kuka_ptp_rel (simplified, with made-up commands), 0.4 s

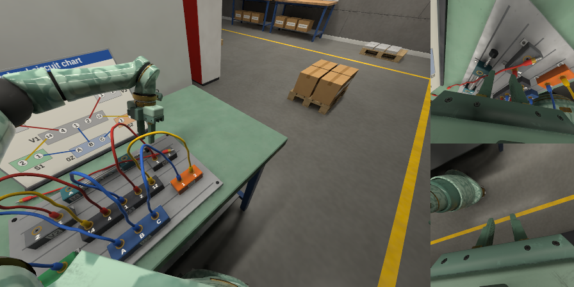R joints 136 90 -119 129 138 -121 31, 332 -398 178, 0 1 -100, 75 -66 0, 34. L joints 99 48 -100 82 -125 129 -25, 467 332 108, -38 8 -92, -23 -97 1, 32. Torso joints 340. Base. Head 12 47. Camera 143 16 495, 66 14 -74, 21 -98 0

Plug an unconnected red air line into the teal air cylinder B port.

R: PTP_REL {A1 -0.02, A2 -0.01, A3 -0.03, A4 -0.03, A5 -0.05, A6 0.05, A7 -0.06}
L: PTP_REL {A1 -3.52, A2 8.86, A3 7.02, A4 4.71, A5 1.03, A6 -6.32, A7 14.77}
